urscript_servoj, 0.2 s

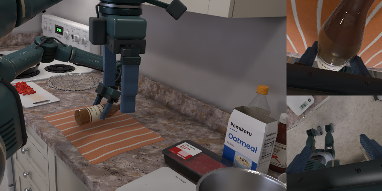R joints -7 138 44 95 -36 108 -143, 323 -263 1330, 0 0 -100, 0 -100 0, 110. L joints 105 57 -123 68 -63 99 -155, 432 435 969, -43 -15 -89, 33 -95 0, 65. Torso joints 419. Base. Camera 203 -710 1499, 32 88 -35, 94 -32 7
servoj([-0.1146, 2.4142, 0.7668, 1.6627, -0.6228, 1.8817, -2.4906]) # right
rq_move(0) # right
servoj([1.8324, 0.9931, -2.1467, 1.1899, -1.1006, 1.7253, -2.7025]) # left
rq_move(104) # left
set_torso([0.419])
set_base([0.000, 0.000, 0.0000])

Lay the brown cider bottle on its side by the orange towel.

servoj([-0.1108, 2.4096, 0.7658, 1.6676, -0.6233, 1.8819, -2.4892]) # right
servoj([1.7863, 0.9611, -2.1738, 1.1464, -1.0723, 1.7034, -2.7324]) # left
rq_move(127) # left
set_base([0.000, 0.000, -0.0001])
